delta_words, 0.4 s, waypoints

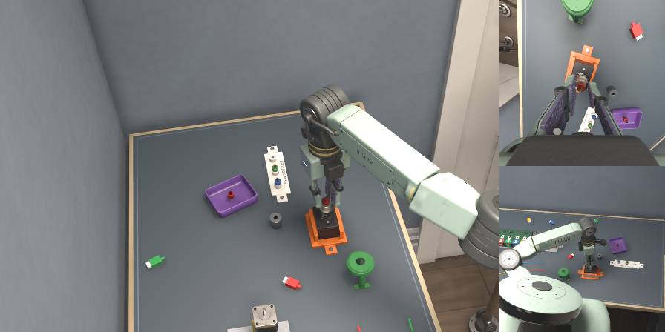R 69 1078 894, 0 100 0, -92 0 -38, 21. Base. Camera 1190, -6 74 68, 100 8 0

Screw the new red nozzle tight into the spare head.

R right 0 ccw 53
